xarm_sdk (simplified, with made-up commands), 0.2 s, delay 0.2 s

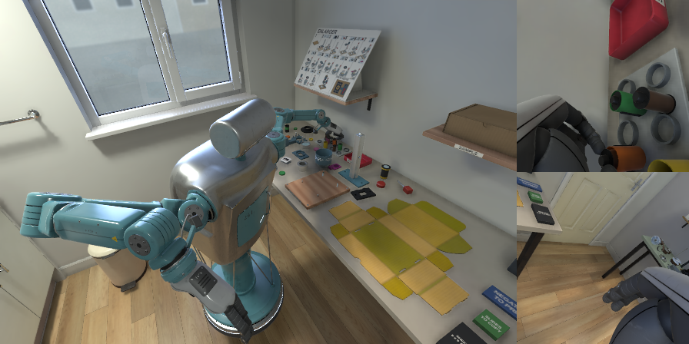R 382 -385 1042, 0 0 -100, 100 0 0, 96, tips 15 -12 123, 21 106 124, 4 106 125. L 181 849 808, -11 42 -90, -97 -25 0, 8, tips 18 -30 107, 18 -62 108, 7 -45 63. Base. Camera 607 -516 1541, -50 65 -57, 82 56 -9
right.set_servo_cartesian([381.6, -385.0, 1042.0, -180.0, 0.0, 90.0])
right.set_gripper_position(850)
right.move_thumb(15.0, -12.0, 123.1)
right.move_index(21.2, 105.6, 124.3)
right.move_middle(4.1, 106.3, 125.3)
left.set_servo_cartesian([181.1, 848.7, 807.7, 179.7, 25.6, -75.4])
left.set_gripper_position(69)
left.move_thumb(18.1, -30.5, 106.9)
left.move_index(18.1, -61.8, 108.1)
left.move_middle(6.6, -44.8, 62.6)
base.move(0.0, 0.0, 0.0)

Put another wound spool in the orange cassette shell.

left.set_servo_cartesian([181.4, 848.7, 809.7, 179.7, 25.6, -75.4])
left.set_gripper_position(124)
left.move_thumb(17.1, -25.6, 106.8)
left.move_index(17.0, -65.7, 108.1)
left.move_middle(6.6, -44.8, 62.4)
base.move(-0.2, 0.0, 0.0)
